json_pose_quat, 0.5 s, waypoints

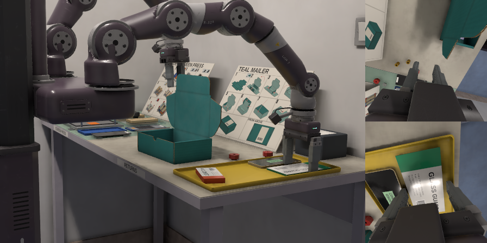R 562 -346 23, 1 1 -100, -7 -100 -1, 91. L 496 185 210, 0 -11 -99, -100 -5 1, 34. Base. Camera -494 -1302 352, 56 81 -15, 83 -56 1
{"right": {"position": [0.562, -0.346, 0.023], "rotation": [0.006, -0.999, 0.036, -0.003], "gripper": 0.091}, "left": {"position": [0.496, 0.185, 0.210], "rotation": [0.041, 0.722, -0.690, 0.037], "gripper": 0.034}, "base": [0.000, 0.000, 0.000]}

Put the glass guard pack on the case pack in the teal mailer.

{"right": {"position": [0.562, -0.344, 0.016], "rotation": [0.004, -0.999, 0.037, -0.004], "gripper": 0.082}, "left": {"position": [0.497, 0.184, 0.209]}}
